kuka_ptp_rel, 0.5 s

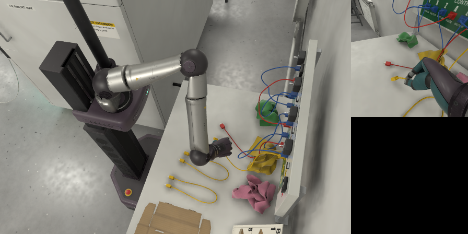R joints -13 74 -39 101 -74 -75 63, 485 14 62, -24 34 -91, 82 57 0, 0, tips 15 39 125, 17 51 126, 6 45 63, -10 43 56, -22 42 51. Torso joints 806. Base. Camera 635 -531 1276, -27 45 -85, 94 30 -14

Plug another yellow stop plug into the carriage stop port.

PTP_REL {A1 0.61, A2 3.28, A3 3.08, A4 -2.68, A5 5.48, A6 3.94, A7 1.73}
